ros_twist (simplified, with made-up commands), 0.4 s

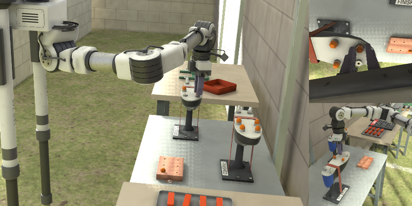R 720 150 914, 0 1 -100, 31 -95 -1, 22. Base. Camera 694 -1419 1390, -8 94 -32, 99 10 5

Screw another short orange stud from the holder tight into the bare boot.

twist: {linear: {x: -0.001, y: -0.001, z: -0.001}, angular: {x: 0.01, y: 0.01, z: 0.14}}
gripper: {position: 0.000}
cmd_vel: {linear: {x: 0.000, y: 0.000}, angular: {z: 0.000}}
